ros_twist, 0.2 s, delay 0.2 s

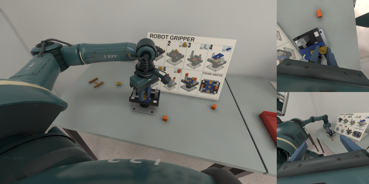R 280 -302 363, 17 97 -19, 98 -18 -5, 110. L 416 219 103, 0 0 -100, -96 28 0, 24. Base. Head 33 45. Camera 98 44 488, 60 38 -70, 54 -84 0

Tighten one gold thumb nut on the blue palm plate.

right_twist: {linear: {x: 0.000, y: 0.000, z: 0.000}, angular: {x: 0.00, y: 0.00, z: 0.00}}
right_gripper: {position: 0.110}
left_twist: {linear: {x: 0.000, y: -0.001, z: -0.002}, angular: {x: 0.00, y: 0.00, z: -2.05}}
left_gripper: {position: 0.000}
cmd_vel: {linear: {x: 0.000, y: 0.000}, angular: {z: 0.00}}
head: {pan: 0.00, tilt: 0.00}
